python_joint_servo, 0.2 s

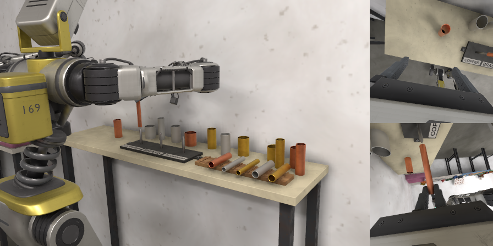R joints 88 24 -89 80 -37 59 -70, 450 71 197, -28 82 -50, -95 -32 0, 15. L joints 103 73 -87 120 -86 95 -134, 389 304 192, 17 0 -99, -2 -100 0, 110. Torso joints 417. Base. Camera -481 -879 393, 77 60 -22, 61 -79 -4
right.servo_j([1.541, 0.422, -1.556, 1.395, -0.650, 1.022, -1.218])
right.gripper.move(0.015)
left.servo_j([1.801, 1.277, -1.517, 2.098, -1.499, 1.659, -2.337])
left.gripper.move(0.110)
torso.move(0.417)
base.move(0.000, 0.000, 0.000)

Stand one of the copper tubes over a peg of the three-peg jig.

right.servo_j([1.539, 0.423, -1.556, 1.394, -0.651, 1.023, -1.221])
right.gripper.move(0.000)
